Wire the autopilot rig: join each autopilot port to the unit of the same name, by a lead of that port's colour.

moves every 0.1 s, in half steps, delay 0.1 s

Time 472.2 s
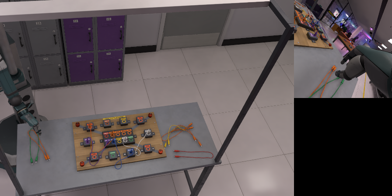C551 R369931514523594474568466435016t515525624i515568625m507543574e307813572

R502516469472482521500
R500516468472482521500
R499518469473482522500
R499518469472482521500
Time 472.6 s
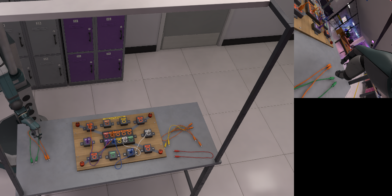C551 R369935507513590458581465452016t515525624i515568625m507543574e310817569

R499518469472484521500
R500518468473484522500
R499520467473484522500
R498520468473484522500
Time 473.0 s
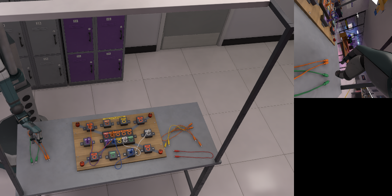C551 R369938500506581442591471470016t515525624i515568625m507543574e312823565

R499518469472484521500
R499520469472484521500
R500524468472486523500
R499530469473486522500
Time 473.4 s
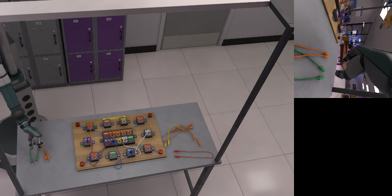C551 R369942493502568427597481485016t515525624i515568625m507543574e314829561

R498548476481490517500
R497562485487494511500
R500554493
R500536500
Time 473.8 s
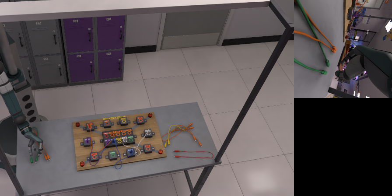C551 R368951487500557418600493495016t515525624i515568625m507543574e316839556

R499518502500500500500
hold
hold
hold
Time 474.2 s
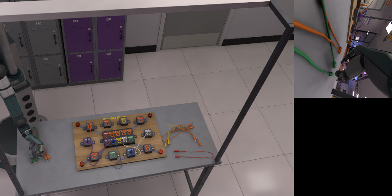C551 R368956486500556417600493495016t515525624i515568625m507543574e317844555

R501510505t500504499i500497499
R503522506500498500500t501508499i501493499m500500498
R503524506t500505500i500496500m499500500
R501518503i500498501
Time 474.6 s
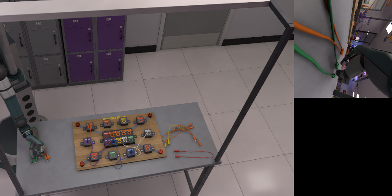C551 R369959487500556417600493496009t515529624i516564625m507543573e318846555

R499512502t500498501i500502501
R500506500t500503499i500496499m500501500
R500506500t501509498i501491497m500500497
R500506500t502508498
